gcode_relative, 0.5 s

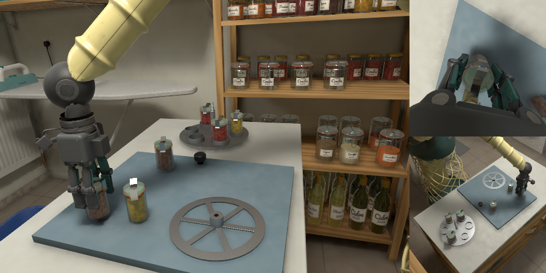R 897 -36 81, 0 0 -100, -13 -99 0, 49. Base. Camera 614 481 410, 7 -93 -37, -100 -6 -6

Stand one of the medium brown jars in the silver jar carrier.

G91 G1 X-5.3 Y-12.3 Z82.3 A0.0 B-0.1 C2.4 S39.9
